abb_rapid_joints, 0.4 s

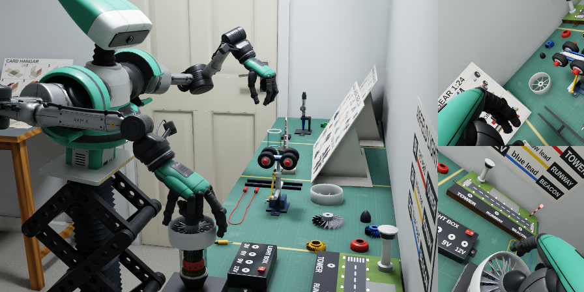R joints 42 105 -38 106 91 -48 17, 467 -500 168, 0 0 -100, 99 -12 0, 96, tips 15 -12 123, 24 106 124, 7 107 126, -10 40 66, -22 39 59. L joints 71 62 -36 121 72 -91 33, 478 217 268, 1 -1 -100, -97 26 -1, 17, tips 16 -31 124, 24 -63 125, 6 -63 125, -9 -40 66, -21 -39 59. Torso joints 235. Base. Camera 760 -1403 617, -24 93 -29, 97 25 -2
T_ROB_R: MoveAbsJ [41.8,105.3,-38.4,105.7,91.0,-47.9,17.3], vmax, fine, tool0;
T_ROB_R: g_MoveTo 96.0;
T_ROB_R: Set_thumb [15.4,-12.2,122.7];
T_ROB_R: Set_index [23.6,105.6,124.3];
T_ROB_R: Set_middle [6.8,106.7,125.7];
T_ROB_R: Set_ring [-9.8,40.4,65.8];
T_ROB_R: Set_little [-21.7,38.8,59.4];
T_ROB_L: MoveAbsJ [71.1,62.1,-36.0,121.3,72.4,-90.9,33.2], vmax, fine, tool0;
T_ROB_L: g_MoveTo 16.9;
T_ROB_L: Set_thumb [15.6,-30.8,124.0];
T_ROB_L: Set_index [24.1,-62.9,125.4];
T_ROB_L: Set_middle [6.2,-62.6,125.0];
T_ROB_L: Set_ring [-9.5,-39.9,65.9];
T_ROB_L: Set_little [-20.9,-39.1,59.5];
Set_torso [235.5];
Set_base [0.0,0.0,0.0];

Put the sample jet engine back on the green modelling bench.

T_ROB_R: MoveAbsJ [41.8,105.2,-38.6,105.4,90.9,-47.6,17.1], vmax, fine, tool0;
T_ROB_R: Set_thumb [15.2,-12.5,123.6];
T_ROB_R: Set_index [24.0,105.4,124.7];
T_ROB_R: Set_middle [6.8,106.8,125.6];
T_ROB_R: Set_ring [-10.1,40.7,65.7];
T_ROB_R: Set_little [-21.5,38.8,59.5];
T_ROB_L: g_MoveTo 17.2;
T_ROB_L: Set_thumb [15.6,-30.4,124.7];
T_ROB_L: Set_index [24.1,-63.6,125.5];
T_ROB_L: Set_middle [6.1,-61.9,125.2];
T_ROB_L: Set_ring [-9.5,-40.1,65.6];
T_ROB_L: Set_little [-21.1,-39.4,59.1];
